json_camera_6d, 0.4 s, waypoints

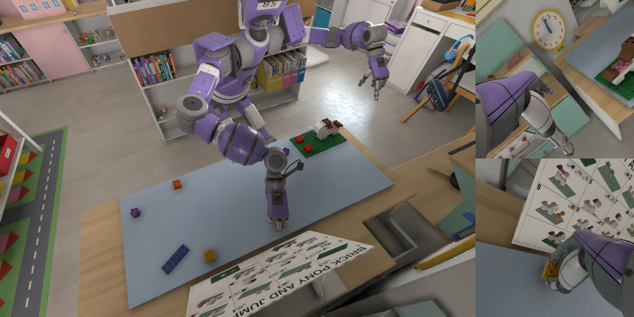R 138 206 742, 5 64 77, 1 77 -64, 26, tips 14 25 124, 23 66 126, 7 67 125, -10 40 61. L 582 -302 977, 6 64 77, -26 -73 63, 71, tips 15 12 123, 15 -104 124, 6 -44 74, -10 -41 66. Base. Camera 753, -5 -64 -77
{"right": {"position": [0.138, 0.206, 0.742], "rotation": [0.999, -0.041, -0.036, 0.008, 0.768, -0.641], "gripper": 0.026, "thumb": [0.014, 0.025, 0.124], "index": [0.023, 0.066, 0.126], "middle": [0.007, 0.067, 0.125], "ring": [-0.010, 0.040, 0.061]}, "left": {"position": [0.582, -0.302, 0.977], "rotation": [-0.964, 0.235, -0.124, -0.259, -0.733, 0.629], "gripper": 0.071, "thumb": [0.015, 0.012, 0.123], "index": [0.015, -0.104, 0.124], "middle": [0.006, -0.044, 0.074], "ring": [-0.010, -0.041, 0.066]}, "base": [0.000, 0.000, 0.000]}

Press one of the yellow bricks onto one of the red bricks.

{"right": {"position": [0.173, 0.136, 0.765], "rotation": [0.994, -0.104, 0.017, 0.091, 0.766, -0.636], "gripper": 0.011, "thumb": [0.018, 0.056, 0.113], "index": [0.021, 0.049, 0.120], "middle": [0.005, 0.054, 0.120], "ring": [-0.010, 0.041, 0.057]}, "left": {"position": [0.582, -0.302, 0.977], "rotation": [-0.964, 0.235, -0.124, -0.259, -0.733, 0.629], "gripper": 0.071, "thumb": [0.015, 0.012, 0.123], "index": [0.015, -0.106, 0.124], "middle": [0.006, -0.044, 0.074], "ring": [-0.010, -0.041, 0.066]}, "base": [0.000, 0.000, 0.000]}
